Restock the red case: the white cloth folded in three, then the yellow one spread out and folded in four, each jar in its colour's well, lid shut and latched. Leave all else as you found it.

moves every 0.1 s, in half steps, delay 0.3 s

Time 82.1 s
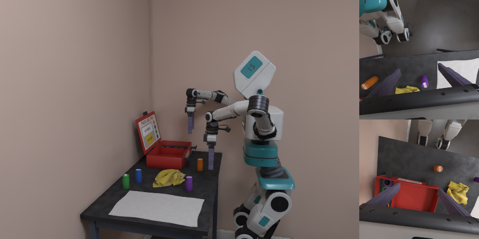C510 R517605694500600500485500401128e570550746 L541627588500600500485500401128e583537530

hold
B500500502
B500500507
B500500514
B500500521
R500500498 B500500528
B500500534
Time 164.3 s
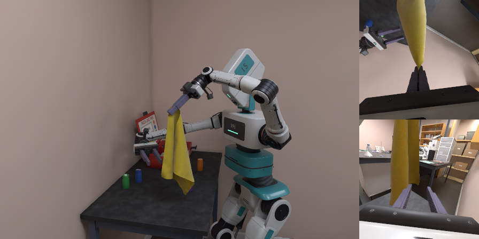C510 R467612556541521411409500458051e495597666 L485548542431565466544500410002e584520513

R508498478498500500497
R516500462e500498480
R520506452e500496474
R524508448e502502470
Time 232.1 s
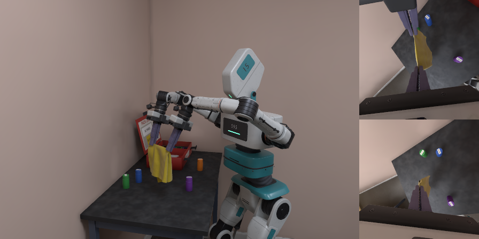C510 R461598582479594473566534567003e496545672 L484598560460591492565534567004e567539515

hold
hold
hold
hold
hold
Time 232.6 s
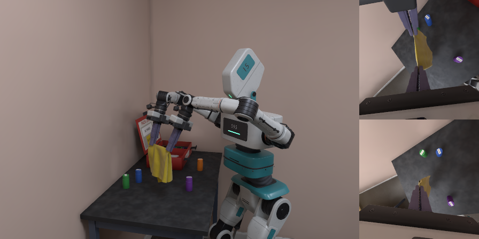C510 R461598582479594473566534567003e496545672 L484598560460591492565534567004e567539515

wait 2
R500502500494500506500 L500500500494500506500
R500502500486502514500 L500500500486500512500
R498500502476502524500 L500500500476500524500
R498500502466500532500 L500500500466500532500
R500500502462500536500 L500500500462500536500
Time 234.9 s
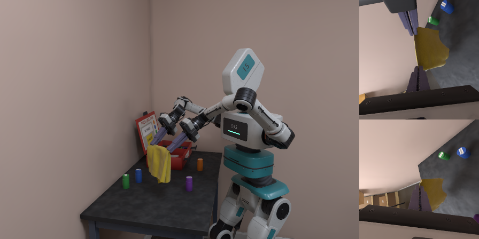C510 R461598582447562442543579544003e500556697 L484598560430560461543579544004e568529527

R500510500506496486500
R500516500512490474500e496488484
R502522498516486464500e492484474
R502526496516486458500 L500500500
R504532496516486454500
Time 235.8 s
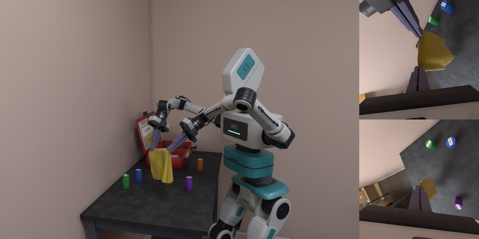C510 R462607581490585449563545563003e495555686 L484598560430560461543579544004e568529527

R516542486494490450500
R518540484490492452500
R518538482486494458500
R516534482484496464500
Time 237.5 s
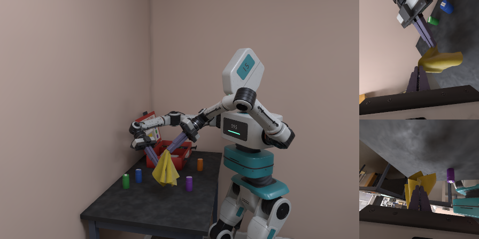C510 R469622574554561441570507571003e487578665 L484598560430560461544579544004e567529527

R462546536506502508500 L464542534526500478500
R468556530510502510500 L474554526528500476500
R482562518512502512500 L490562512526500476500
R502556498516502516500 L512564490522500480500
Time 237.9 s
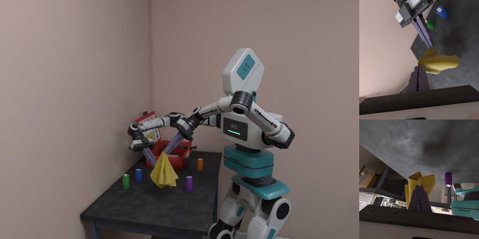C510 R464628579552562442570507571003e487580665 L478605565439573469552566553004e562535528

R516546484518502520500 L532564472520502484500e511528446
R528532472520502522500 L546560458516502486500
R534524468522502522500 L552556452514500488500
R534520466522502522500 L552556450512500488500
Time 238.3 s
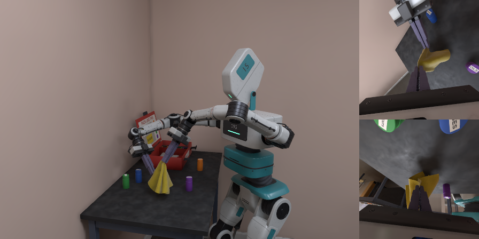C510 R463640580544574449570507571003e487580666 L480619564451586482561548563004e561544520

R534522464520502520500e502462474 L552556452512500486500
R534524466518502520500 L550560454512500486500
R536526466518502518500 L546564456512500488500
R536530466516502516500 L544566458510500490500
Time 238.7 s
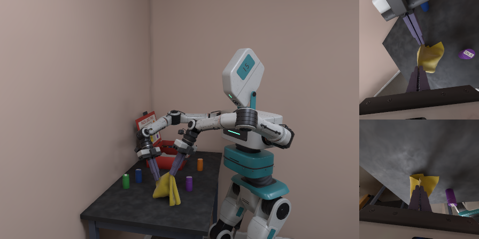C510 R471646572531587461570507571003e487573662 L491631553459591491565536567004e568549506

R536532464516502516500 L542568460510500490500
R536530466516502516500 L540566462510500490500
R534526466514500516500 L540564462510500490500
R530520470514500514500 L534556470508500490500e524526476
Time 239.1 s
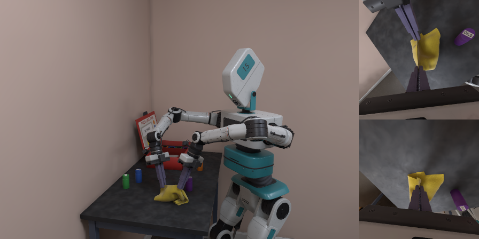C510 R479652565518594473570507571003e488568652 L500645544467594499568525569004e575558495

R526514476512502512500 L526546476506500492500e518518484
R518508484508502510500 L516530484504500496500
R512504490504500506504 L508518492502500498510
L502508498502500498504
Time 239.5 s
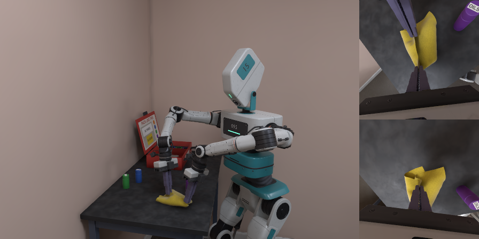C510 R485657558508598483570507571003e491565639 L508658537473596505569516570004e580564490

R500500498502500500512 L500502498500500498512
R500498500
R502496500500500500510 L502496498500500500521
R500494500 L504494498
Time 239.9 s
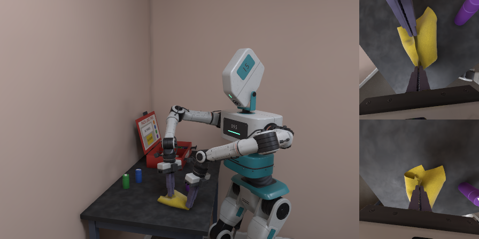C510 R487657557505599485570507571015e492564636 L509660535475597506569514571004e581566489

R500492500500500500506 L504490498500500500522
R500480500 L504480496
R500466500500500500504 L504466496500500500504
R498448502 L506450494
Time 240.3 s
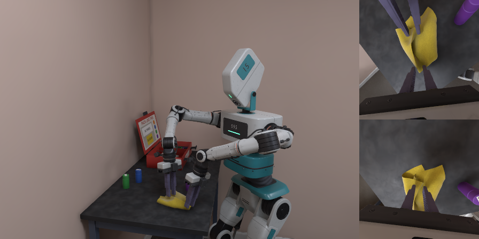C510 R487656557505599486570507571031e492563636 L509659535475597506569514571031e582565488

R494436506 L508438492
R490436510 L512434488
R490444512500500500503 L514444486500500500503
R490462510 L512464488
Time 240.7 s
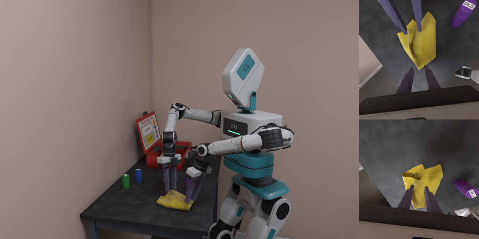C510 R486646557505599485570507571035e493558639 L511648533474596506569514571035e586561487

R494482506 L508484494
R496498502
R498504500 L500502498
hold
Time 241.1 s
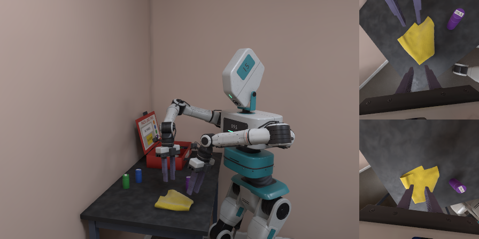C510 R484637559505599485570507571038e493554642 L513640531474596506569514571038e591558485

L500502500
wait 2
R496498510500488500500 L498500502500490498500e490488508
R490494520500474500500 L498500504498476494500
R480486536502456500500 L496498506498460490500
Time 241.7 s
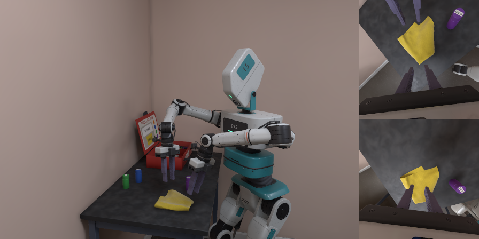C510 R484637559505599485570507571038e493555642 L513640531474596506569514571038e591558485

R472482548502440502500 L496498510498446488500
R469480554502432502500 L494496512498438486500
R469480556504428504500 L494496514498434484500
R470484552502426504500 L490496520500432484500
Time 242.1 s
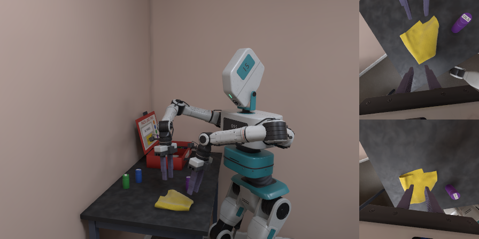C510 R481635565508599488550507586038e492556647 L513640532479598500552511585038e584554490

R472486546502426504500 L488498528502432484500e446492548
R476490542502424504500 L484500536504434486500e450494548
R478492538502424504500 L482500540506434486500e454502546
R478494534500426504500 L480500542508434486500
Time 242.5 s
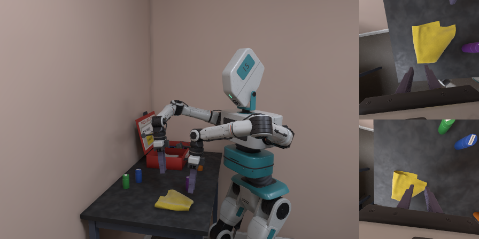C510 R474631577510599494497506600038e490557652 L511639536493599492506508599038e572552500

R478492532500426504500 L478502544508434488500
R480494530500426504500e500496514 L478500548510434490500
R484496526498426504500 L476500550512432490500
R486498520498426504500 L472500550514432492500
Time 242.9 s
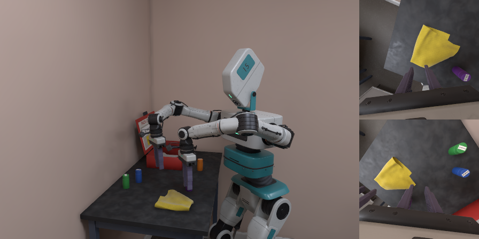C510 R469629585509600500444505582038e490559655 L507639545508600497457506590038e563553510

R488500516498426504500 L470500552516434496500
R490500514498426504500 L470500552516434498500
R492500514496426502500 L467498554516434498500
R492502510496426502500 L463500558516432498500
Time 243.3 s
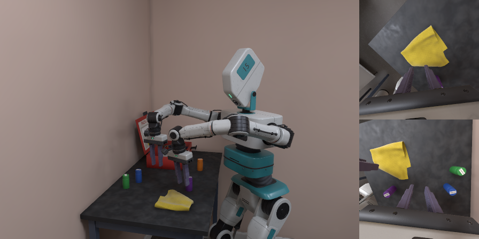C510 R466629590505600503408503539038e490559659 L501639556512598512418503557038e558557514

R492504508496426502500 L461502560516432500500
R498506504498428500500 L461506560514436502500
R500510502498436500500e500504506 L461508556514444502500
R498516500498454500500 L468514542510458504500
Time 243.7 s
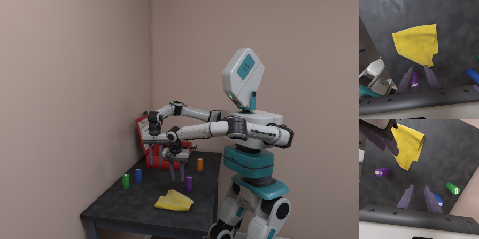C510 R464629593501600502401501484038e489561663 L494639568504596528400501510038e556558516

R498518498498472500500 L480518526506472504500e496494510
R500518500498486500500 L490516512504488502500
R502514500 L496512504
R500508500 L500508500500500500500
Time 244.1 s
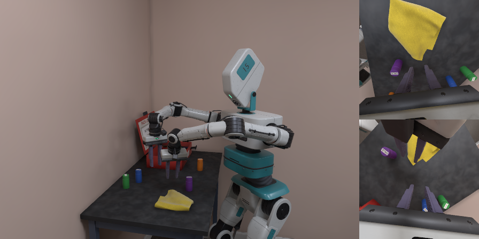C510 R464632593500600500417501445038e489562664 L486642579490593535404500473038e555558519

hold
R500500500
hold
L500502500
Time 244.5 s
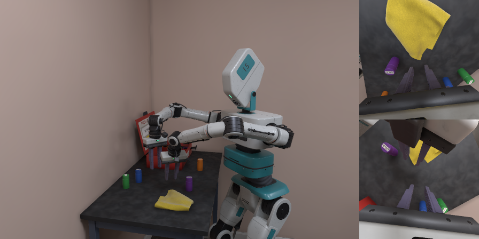C510 R464634593500600500419500442038e489563664 L485644580489593536405500469038e555559519

L498516498
L496534498
L496554498
L496568498
L496564496
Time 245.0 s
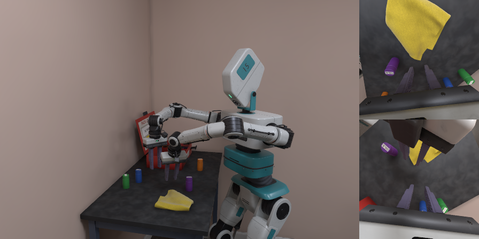C510 R464634593500600500419500442038e489563664 L485646580489593536405500469038e554561520

L498550498
L500534500
L500522500
L500512500
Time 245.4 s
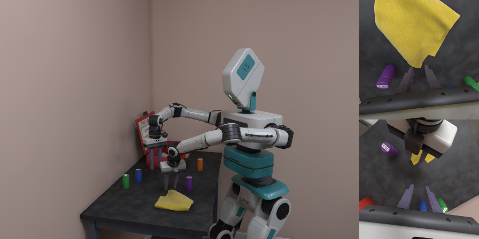C510 R464634593500600500419500442038e489563664 L484660579489593536405500470038e552569521

L500508500500500500492
L502508498
L502508498500500500490
hold
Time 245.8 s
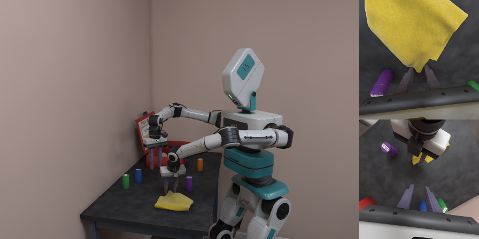C510 R464634593500600500419500442038e489563664 L484664579488593536405500470038e551571521

L500508500500500500490
L500508500498500500490
L500506500498500500491
L500506500500500500491
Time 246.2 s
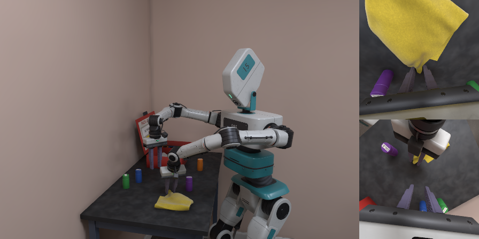C510 R464634593500600500419500442038e489563664 L484664579489592536405500470020e552571521

L500508500500500500494
L500508500500500500494
hold
hold
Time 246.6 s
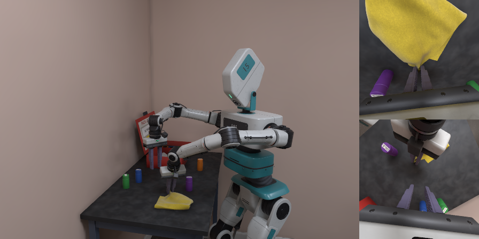C510 R464634593500600500419500442038e489563664 L484663579488593536405500469006e552571521

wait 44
L502502500
L502496498
L502484496498506500500
L502472494496514500500
L500462486494530498500
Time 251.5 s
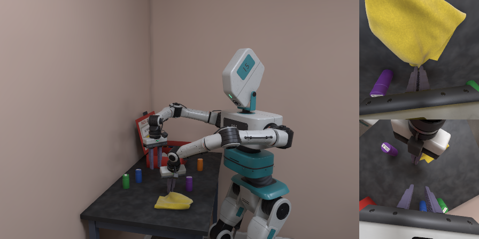C510 R464634593500600500419500442038e489563664 L484663579489593536405500470004e552570521

L500454478490546498500
L500452468488560498500
L498452464486568498500
L498454462486570500500
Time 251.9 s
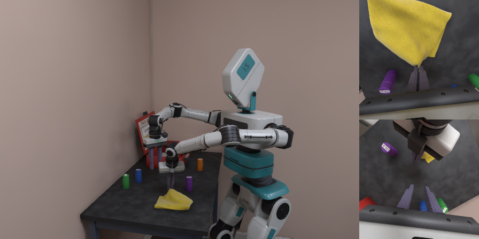C510 R464634593500600500419500442038e489563664 L485655576497594533400500491004e551569523

L496456458484570502500
L494460456484570506500
L492462458486572508500
L490464456486572508500
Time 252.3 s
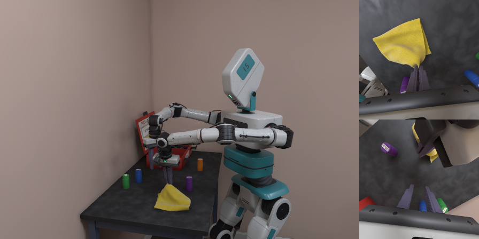C510 R464634593500600500419500442038e489563664 L484645567511597520409501542004e548568532

R502500498 L490464454486570508500
R504502492 L490468454488570510500
R508504484 L490474452492570510500
R510506476 L492480452494570512500
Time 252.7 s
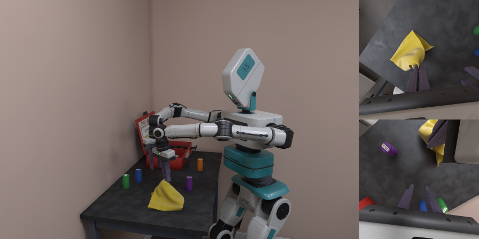C510 R464634593500600500419500442038e489563664 L482637558511599504444503583004e547565537

R512506470 L494486454496572516500
R514506466 L494488452496572516500
R516506466 L494488452498570514500
R516508466 L492488456500570514500e535484442
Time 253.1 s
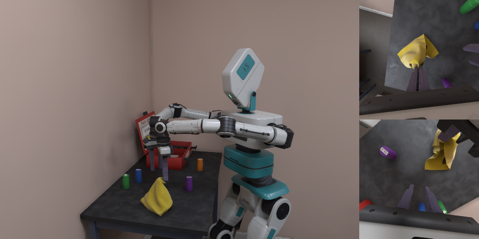C510 R466635588500600500419500442038e489564660 L480632548501600495494505600004e551559528

R516510464 L494490456500570516500
R518510460 L494494456502570514500
R518512456 L494498458506570512500
R520516452 L496502458508570512500
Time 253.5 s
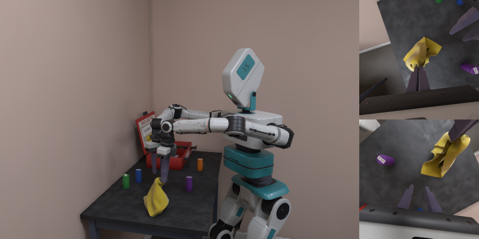C510 R469637581501600500419500442038e489564653 L479630537487599497545509589004e558556515

R522516452 L496504460510570512500
R520516454 L496504462510566510500
R516518458 L498504466508560510500
R512520470 L498502476506544508500
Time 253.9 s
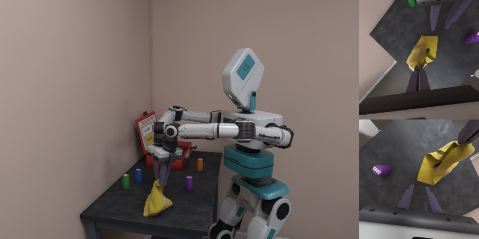C510 R474640570501600500419500442038e490566644 L477630528480597512583511554004e564562504

R508518482 L500502486504526504500
R504514492 L500500494500512502500
R502510498
hold
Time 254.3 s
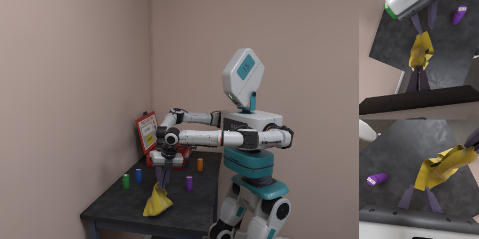C510 R476644564500600500419500442038e491569637 L477630523480595524596514524004e565567501

hold
hold
hold
hold
hold
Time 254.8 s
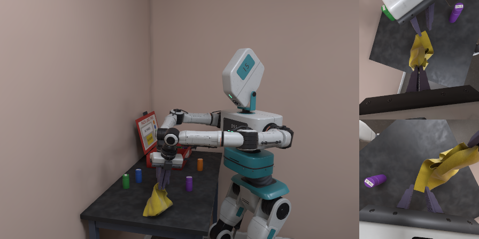C510 R477645563500600500419500442038e491569637 L477630522480595524596514523004e565567501

L500500500500502500500
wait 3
R498504502500512500500
R496510504500526500500
R494516508502540500500
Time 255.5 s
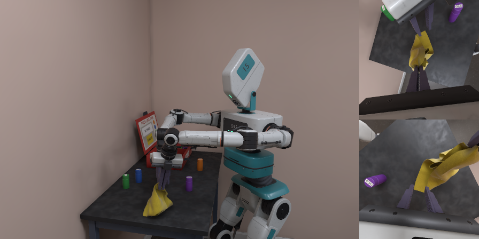C510 R477645563500600500419500442038e491569637 L477630522481595524597514522004e565567501

R492520508500550500500
R492520508500554500500
R492520510500556500500e498500504
R492518510500556500500
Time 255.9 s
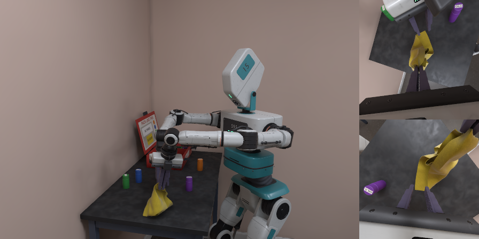C510 R475648565500600500406500467038e491570637 L477630522481595524597514522004e565567501

R492520510500554500500
R492524510500552500500
R492528508500546500500
R496540504500530500500
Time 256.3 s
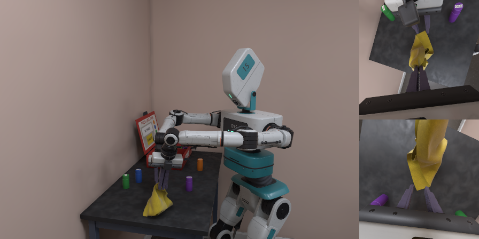C510 R474653567501600500400501509038e490571639 L477630522481595524597514522004e565567501

R500550502500514500500
R500540500
R500526500500502502500
R500516500
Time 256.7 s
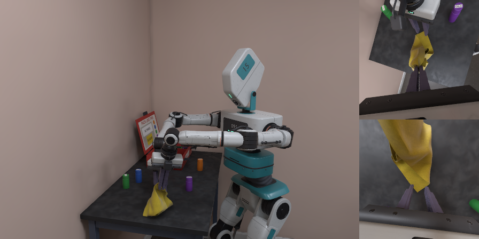C510 R473661568501600500405501532038e490575639 L477630522481595524597514522004e565567501

R500512500500500500492
hold
R500508498500498500490
R500508500500498500490
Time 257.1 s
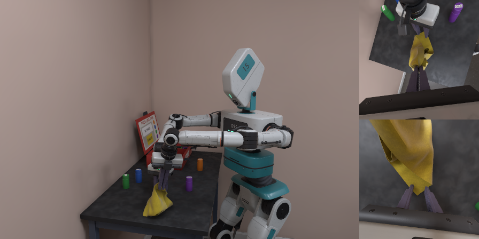C510 R473665568500600500406500534038e490577638 L477630522481595524597514522004e565567501

R500508502500500500490
R500508504502500500490
R500508504502500500491
R500508504500500500492
